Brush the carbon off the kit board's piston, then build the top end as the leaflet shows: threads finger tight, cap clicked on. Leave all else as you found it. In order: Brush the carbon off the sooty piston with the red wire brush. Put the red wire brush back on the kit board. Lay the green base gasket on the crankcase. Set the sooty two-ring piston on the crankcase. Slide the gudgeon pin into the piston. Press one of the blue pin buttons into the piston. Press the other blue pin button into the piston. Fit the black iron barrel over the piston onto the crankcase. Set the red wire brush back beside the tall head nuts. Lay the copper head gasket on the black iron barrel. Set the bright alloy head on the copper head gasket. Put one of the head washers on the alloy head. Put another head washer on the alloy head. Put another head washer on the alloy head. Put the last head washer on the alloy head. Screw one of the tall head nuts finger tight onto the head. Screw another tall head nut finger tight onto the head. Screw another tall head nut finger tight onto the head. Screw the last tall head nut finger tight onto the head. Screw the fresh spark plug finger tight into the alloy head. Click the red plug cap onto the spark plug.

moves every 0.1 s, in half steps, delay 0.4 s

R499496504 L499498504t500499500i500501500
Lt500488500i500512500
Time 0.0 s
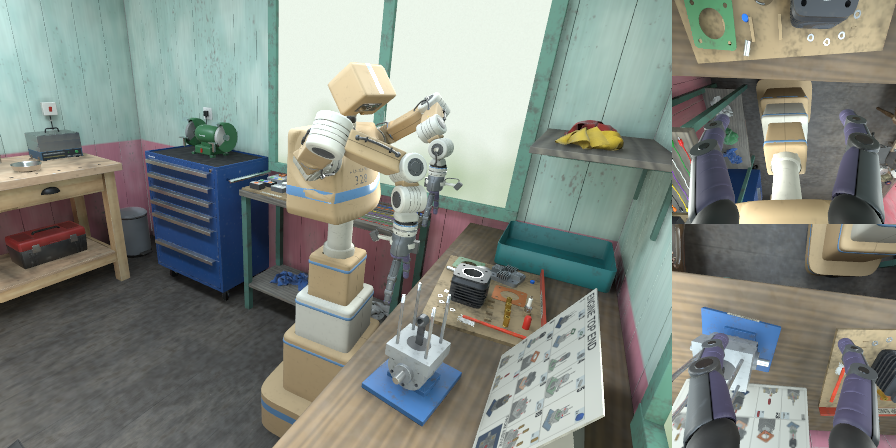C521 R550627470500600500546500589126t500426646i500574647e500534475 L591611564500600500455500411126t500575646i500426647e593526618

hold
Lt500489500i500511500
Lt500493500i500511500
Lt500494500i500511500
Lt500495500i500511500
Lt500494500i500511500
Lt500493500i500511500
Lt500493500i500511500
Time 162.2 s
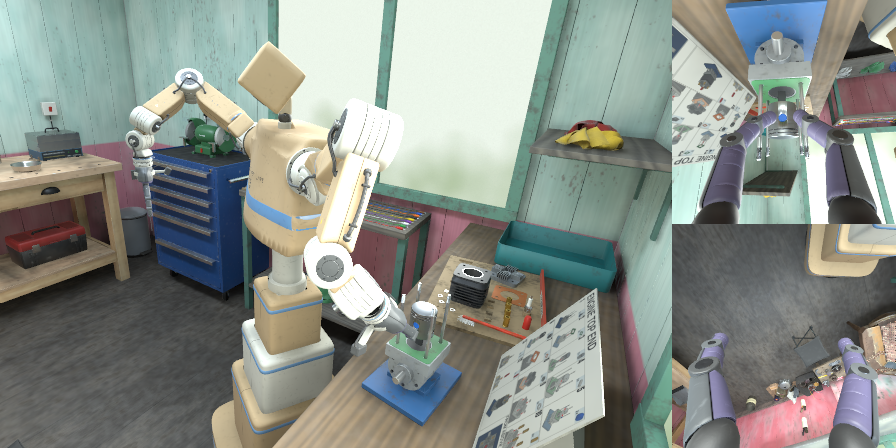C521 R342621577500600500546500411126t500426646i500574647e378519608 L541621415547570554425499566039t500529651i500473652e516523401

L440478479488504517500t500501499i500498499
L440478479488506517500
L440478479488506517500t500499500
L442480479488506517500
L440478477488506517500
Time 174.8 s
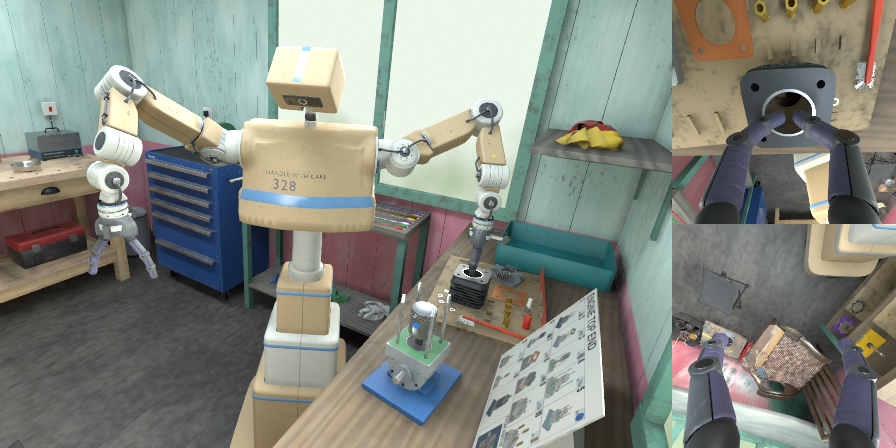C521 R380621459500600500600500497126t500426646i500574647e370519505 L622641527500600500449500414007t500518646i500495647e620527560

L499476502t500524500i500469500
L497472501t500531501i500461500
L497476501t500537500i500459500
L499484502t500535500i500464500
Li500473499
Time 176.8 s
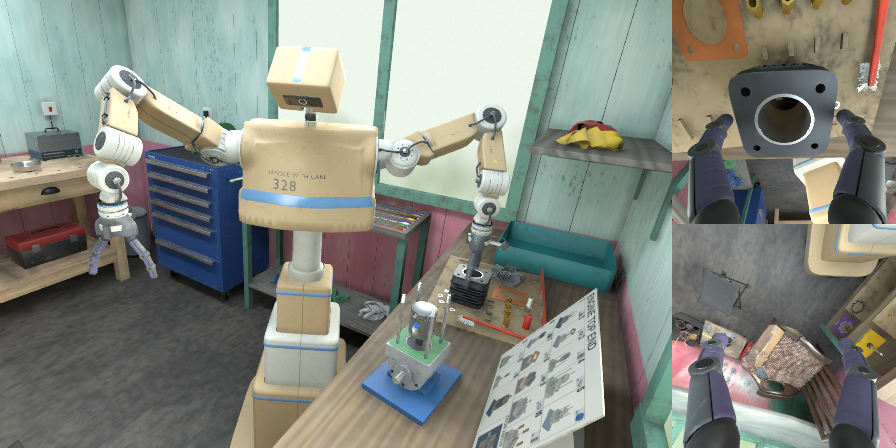C521 R380621459500600500600500497126t500426646i500574647e370519505 L621646526500600500449500414124t500571646i500430647e622530558

Lt500494500i500504500
Li500504500
Li500504500
Lt500498500i500504500
Lt500498500i500504500
Lt500497500i500504500
Lt500497500i500504500
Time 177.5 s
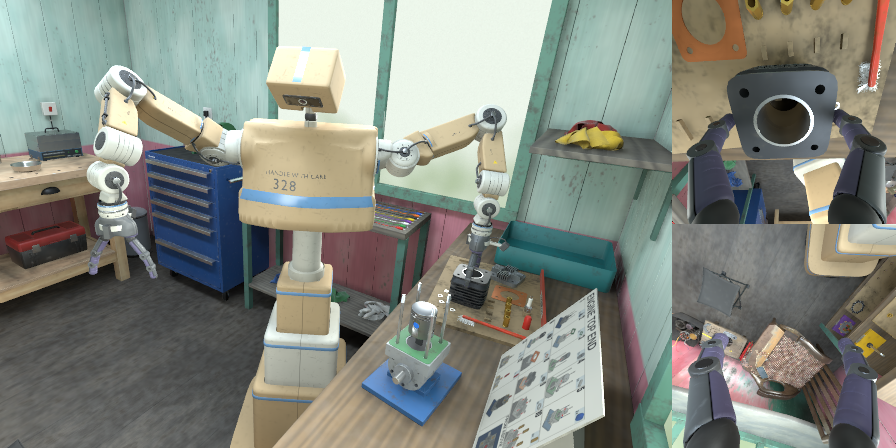C521 R380621459500600500600500497126t500426646i500574647e370519505 L621646526500600500449500414110t500564646i500437647e622530557

Lt500497500i500504500
Lt500497500i500499500
Lt500501500i500501500
Lt500492501i500515501
Lt500482501i500530500
Lt500474500i500540497
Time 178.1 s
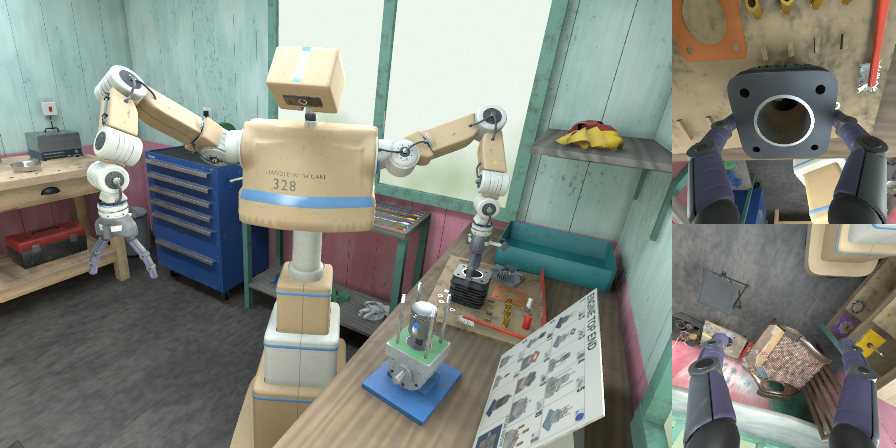C521 R380621459500600500600500497126t500426646i500574647e370519505 L621646526500600500449500414102t500559646i500440647e622530557

hold
Lt500473499i500540496
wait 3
L497492501
L497488501
L497484501
L497480501
L499474504
L499470504
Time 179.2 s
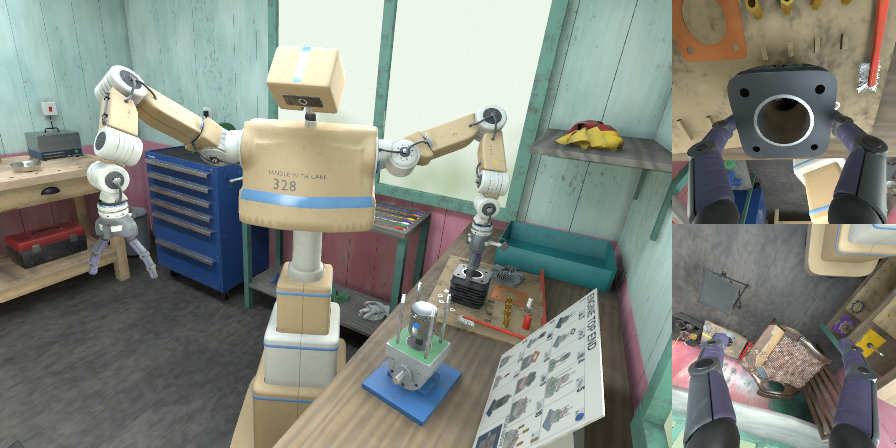C521 R380621459500600500600500497126t500426646i500574647e370519505 L621646526500600500449500414097t500557646i500443647e622530557

L499466504
hold
hold
hold
hold
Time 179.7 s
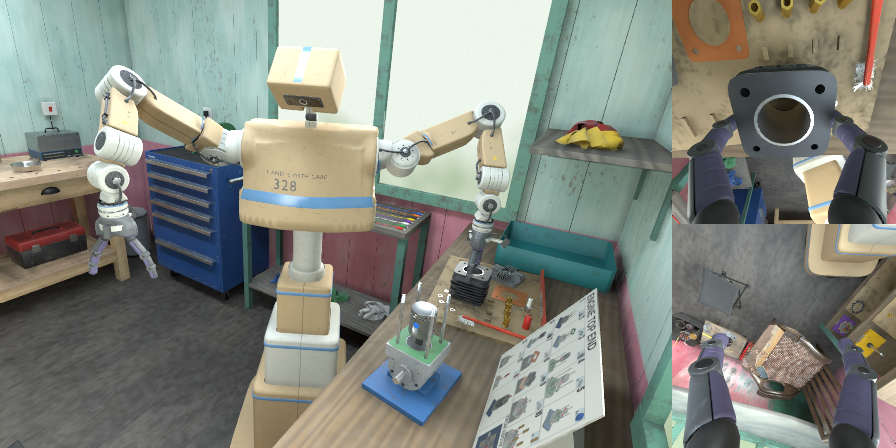C521 R380620459500600500600500497126t500426646i500574647e369519505 L621642526500600500449500414097t500557646i500443647e621528559

R497496503 L497490501
R497490503e503492499 Le501496503
R497484503e503484497 Le504494499
R497478501e502478494 Le508490496
R499474502e501474496 Le510488491
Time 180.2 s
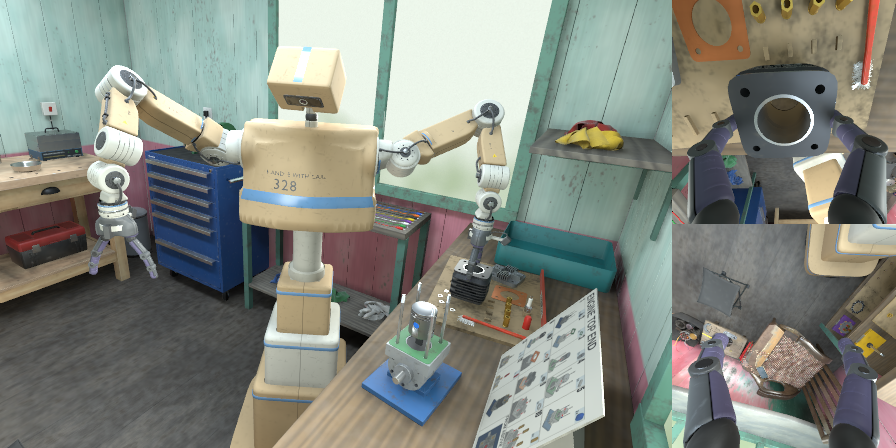C521 R380620459500600500600500497126t500426646i500574647e370519505 L622641526500600500449500414097t500557646i500443647e620527559

R499470502e501470496 Le510488491
R497466503e501466498 L497490503e510488489
R497460503e501462498 Le511486487
R497458503e503460497 Le512484485
R497458501e503458497 Le512484485
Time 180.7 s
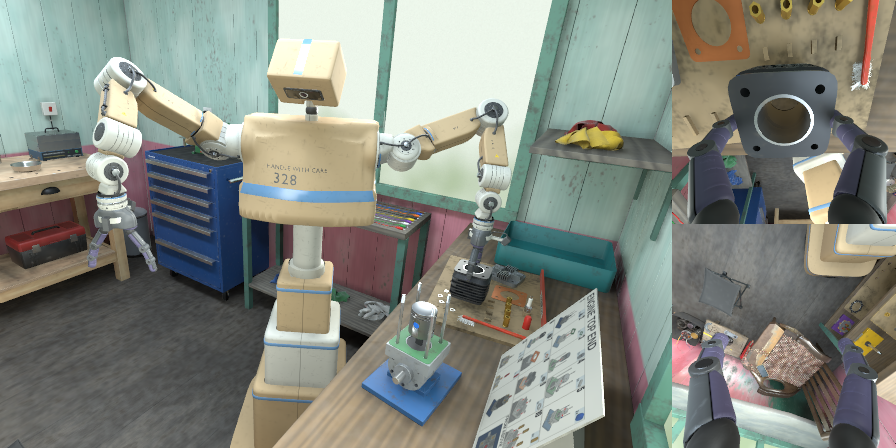C521 R380615459500600500600500497126t500426646i500574647e370514505 L622641526500600500449500414097t500557646i500443647e622526558

R497458501e503458497 Le510484484
R497456503e503458499 Le510484484
R497458503e501460498 Le507486486
R497458503e501460496 Le507484486
R497464503e502464494 Le505486485
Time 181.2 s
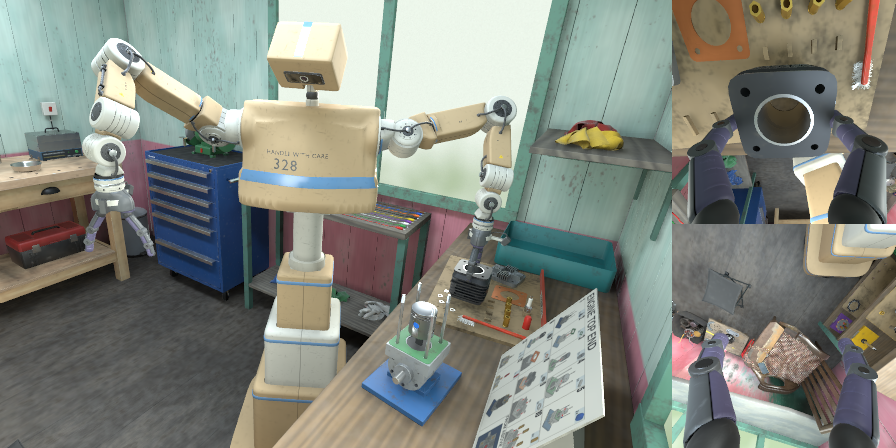C521 R380604459500600500600500497126t500426646i500574647e370504505 L621641526500600500449500414097t500557646i500443647e626523554

R497468503e503468497 Le505486487
R497470501e503472497 L497486501e503486491
R497474501e503478497 Le502488494
R497482503e503484497 Le501490496
R497486503e503488497
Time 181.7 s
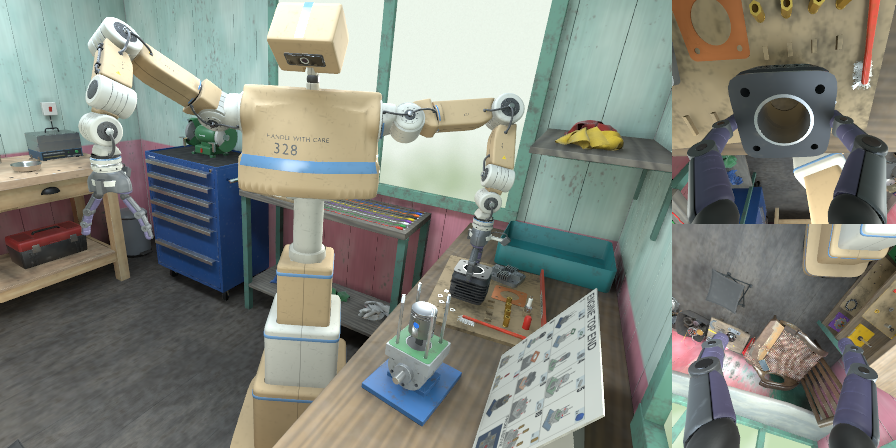C521 R380594459500600500600500497126t500426646i500574647e370493505 L621641526500600500449500414097t500557646i500443647e628521549

hold
hold
hold
hold
L490470492
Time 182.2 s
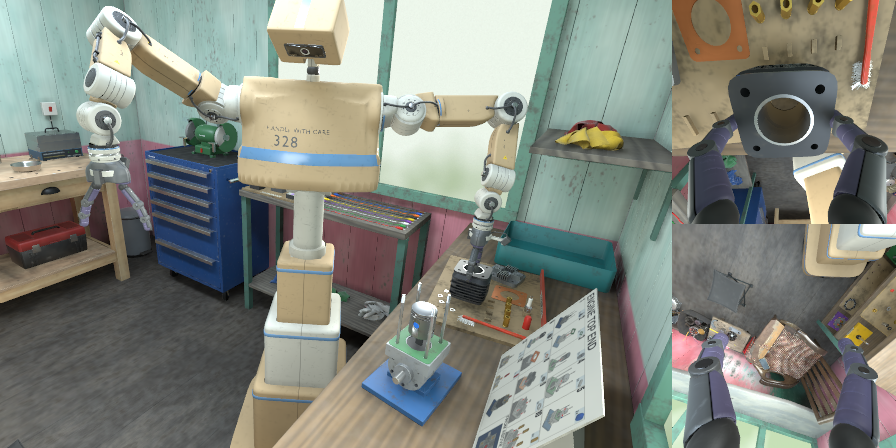C521 R380589459500600500600500497126t500426646i500574647e370487505 L621641526500600500449500414097t500557646i500443647e629519546

L480454478
L464448458498502499500
L449448440498504499500
L441464433500504500500t500478495i500528491
L439466426502504501500t500482495i500518493
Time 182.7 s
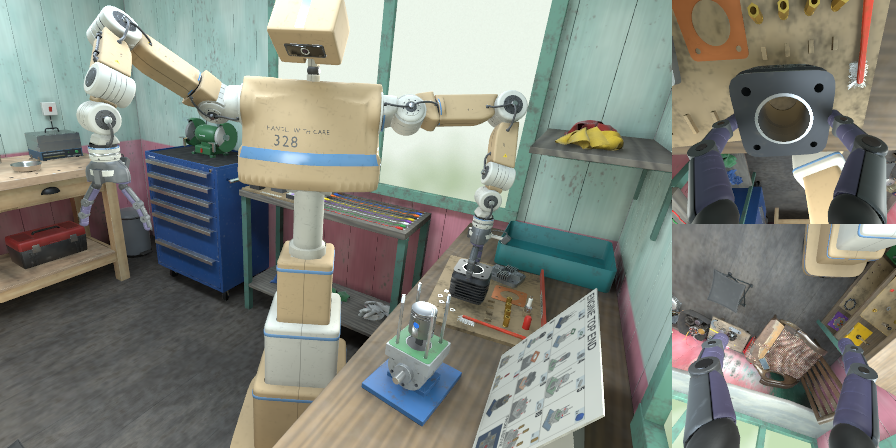C521 R380589459500600500600500497126t500426646i500574647e370487505 L620639525500600501449501414097t500557646i500443647e629518546

L453468441t500516501i500498504
L478480473500502500500t500512503i500493507
Lt500502503i500492507
Lt500496500i500500502
L499498504t500495500i500504500
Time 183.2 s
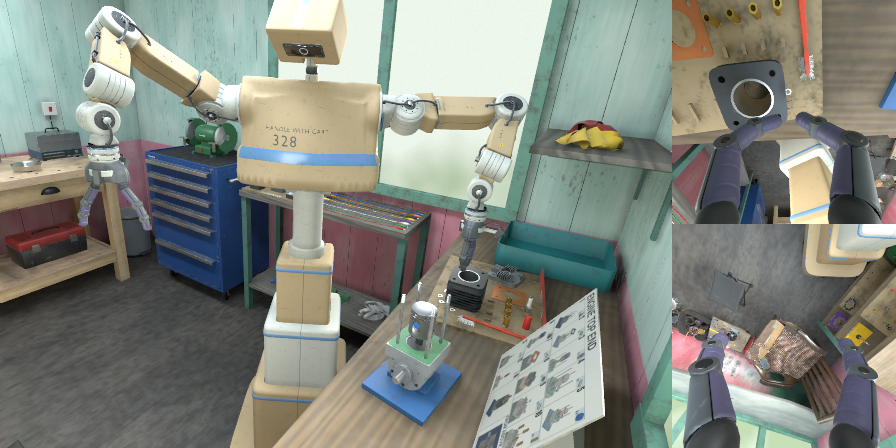C521 R380589459500600500600500497126t500426646i500574647e370487505 L606628507500600500446500416011t500520642i500492639e629521542

Lt500495500i500505500
Lt500496500i500504500
Lt500496500i500504500
L499496502t500496500i500505500
Lt500496500
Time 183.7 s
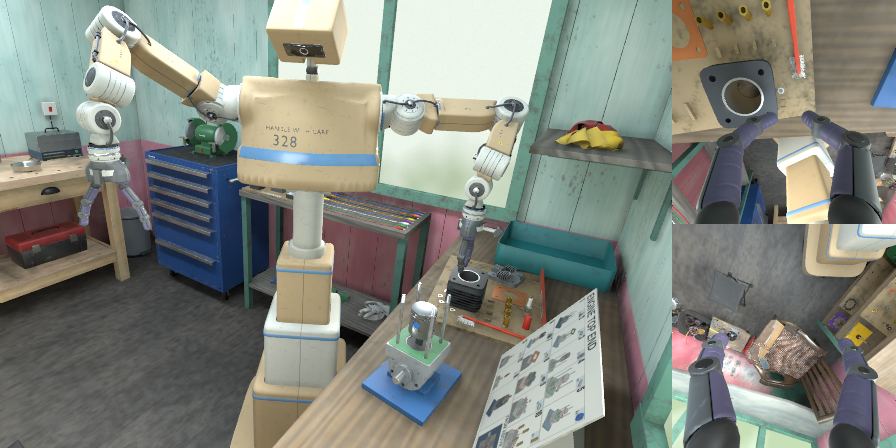C521 R380589459500600500600500497126t500426646i500574647e370487506 L605626505500600500446500416027t500529646i500486646e629523540

Lt500496500i500505500
Lt500496500i500505500
R499498502 Lt500496500
Lt500496500
Lt500496500
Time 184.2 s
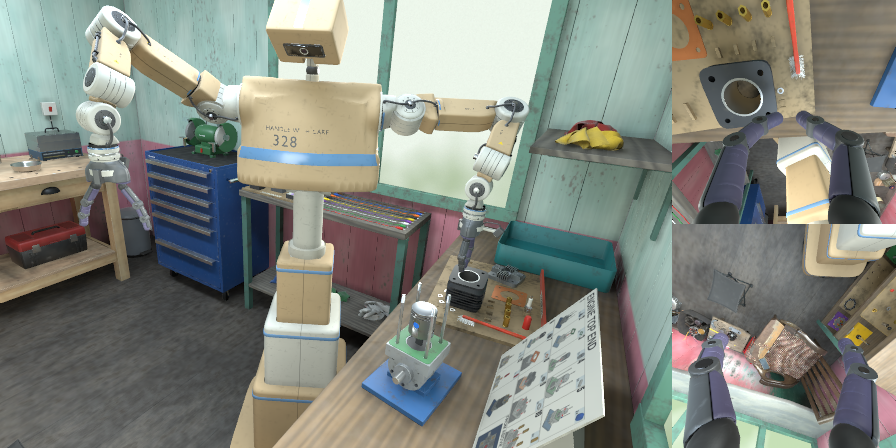C521 R380589459500600500600500497126t500426646i500574647e370487505 L605626505500600500446500416013t500522646i500492646e629523540

Lt500496500
L499498502500496500500t500506500i500482500
L500498500499488502500t500519500i500470500
L501496498499480504500t500527501i500465501
L503496497498472506500t500535500i500458500
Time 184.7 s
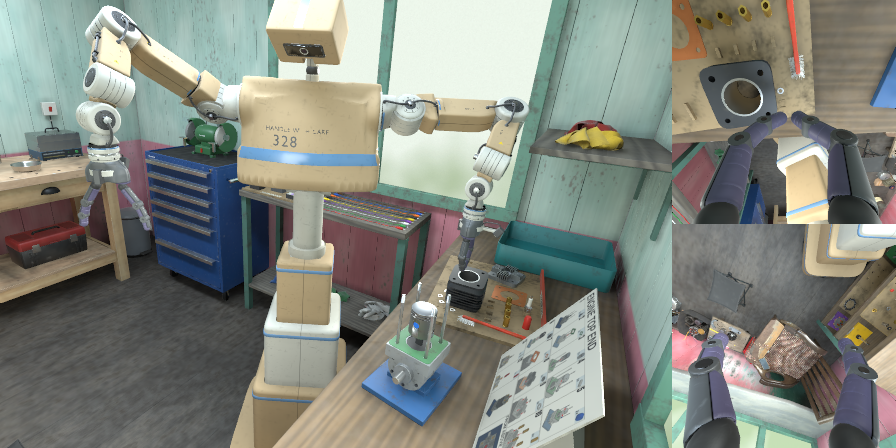C521 R380589459500600500600500497126t500426646i500574647e370487505 L605626505500600500446500416003t500516646i500496646e629523540

L502496494497466508500t500538500i500458500
L502496494497464508500t500527500i500468499
L505496493497464508500t500516499
L505496493497462508500t500506499
L502496494497462508500
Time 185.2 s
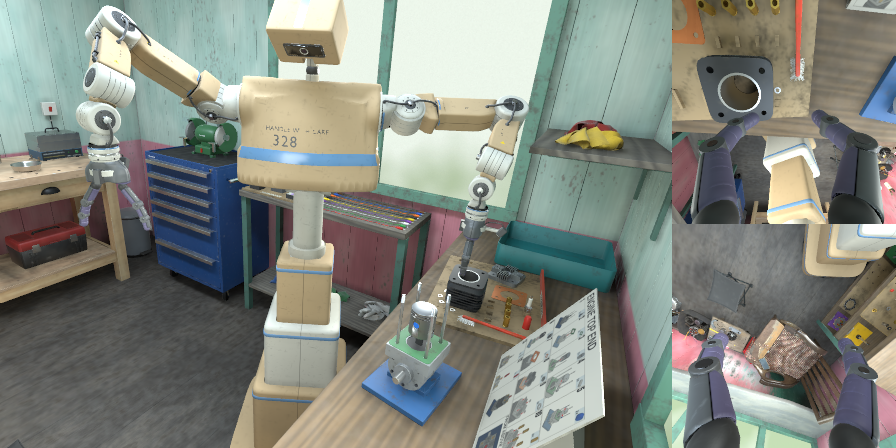C521 R380589459500600500600500497126t500426646i500574647e370487505 L605626503497600499461498408075t500547647i500456648e629523541

L502496494499462508500
L505496493501462509500
L505496493501464509500
L503496492499464508500
L502498494499464508500
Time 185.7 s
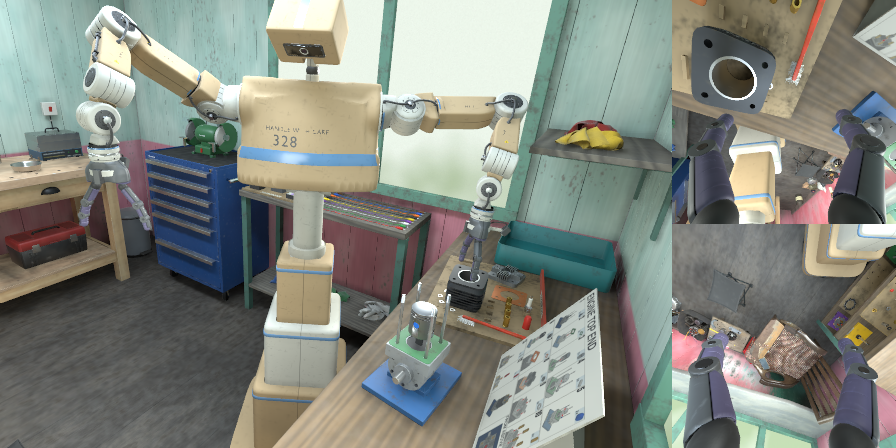C521 R380589459500600500600500497126t500426646i500574647e370487505 L606626501491599495496494400123t500570646i500431647e629521543

L502498494501464509500
L502496494502464511500
L503496492502464511500
L505496493503464510500
L504496495503464510500
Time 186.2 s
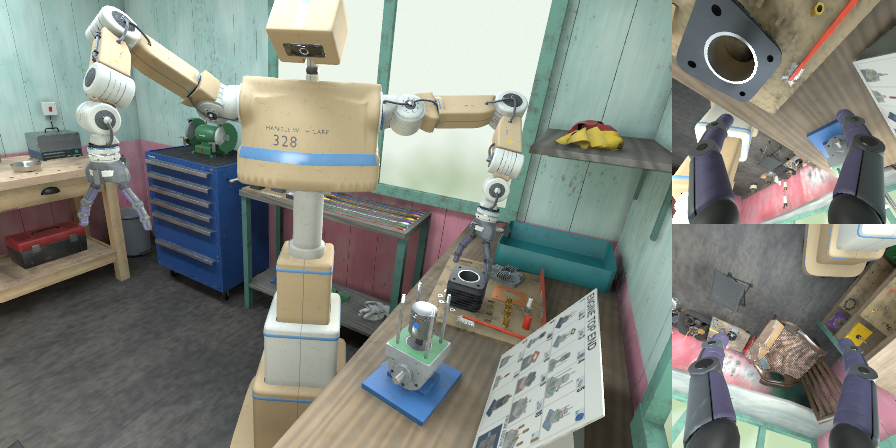C521 R380589459500600500600500497126t500426646i500574647e370487505 L607626499485598491532496405123t500571646i500431647e629520544

L502496494504464512500
L502496494504464512500
L503496492505464510500
L505496493505464510500
L503496492504464512500
